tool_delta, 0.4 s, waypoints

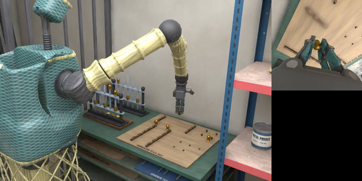R 294 759 1770, 0 100 0, -29 0 -96, 20. Base. Camera 915, 0 33 94, 100 0 0

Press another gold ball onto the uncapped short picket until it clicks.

R381431435500500519480 B500500500
